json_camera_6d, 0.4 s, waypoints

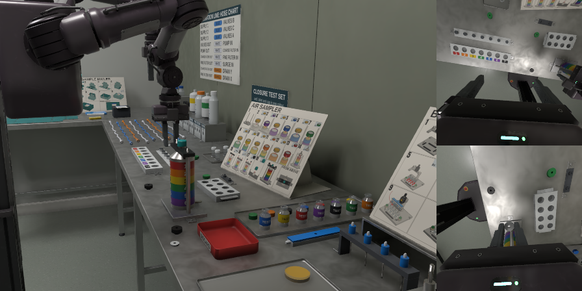R -153 -10 1254, -1 98 22, 94 -7 33, 20. L -233 -249 1445, -1 97 23, 43 21 -88, 110. Base. Camera 454, 1 -97 -23
{"right": {"position": [-0.153, -0.010, 1.254], "rotation": [-0.338, -0.208, 0.918, 0.941, -0.066, 0.332], "gripper": 0.020}, "left": {"position": [-0.233, -0.249, 1.445], "rotation": [0.905, -0.089, 0.417, 0.426, 0.207, -0.881], "gripper": 0.110}, "base": [0.000, 0.000, 0.000]}

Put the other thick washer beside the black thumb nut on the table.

{"right": {"position": [-0.184, 0.075, 1.354], "rotation": [-0.338, -0.215, 0.916, 0.941, -0.071, 0.331], "gripper": 0.002}, "left": {"position": [-0.233, -0.249, 1.444], "rotation": [0.905, -0.090, 0.416, 0.426, 0.208, -0.881], "gripper": 0.110}, "base": [0.000, 0.000, 0.000]}
